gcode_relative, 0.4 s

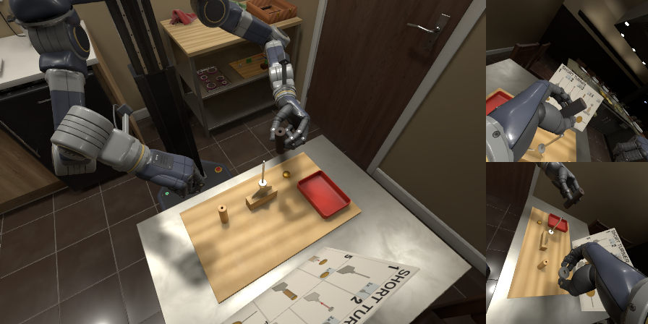R 522 -90 1057, 0 0 -100, 41 91 0, 20, tips 15 29 124, 24 65 125, 6 64 125, -10 43 56, -22 42 51. L 544 167 1096, 43 -88 -20, -90 -44 2, 21, tips 15 -29 124, 24 -64 126, 6 -65 125, -10 -41 56, -22 -41 51. Base. Camera 858 -103 1521, -56 28 -78, 49 87 -4

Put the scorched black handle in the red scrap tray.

T1 G91 G1 X0.1 Y0.4 Z0.0 A0.0 B0.0 C0.0 S5.0
T2 G91 G1 X24.6 Y74.9 Z-40.4 A21.6 B12.4 C5.5 S5.6
